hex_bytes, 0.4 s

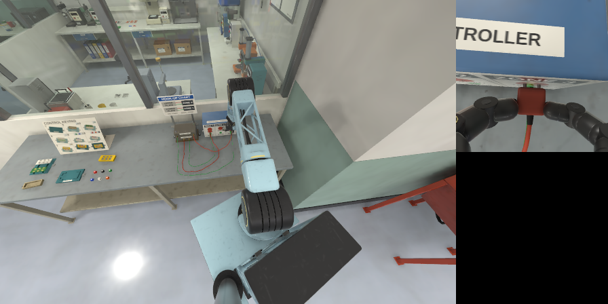R 32 1044 994, -2 89 46, 99 -5 14, 29, tips 0 -29 158, 30 127 155, 0 24 159, -30 127 155. Camera 1970, 0 82 58, 100 0 0

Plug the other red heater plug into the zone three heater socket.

852807824800800800E77800800800800800800800800800800800800
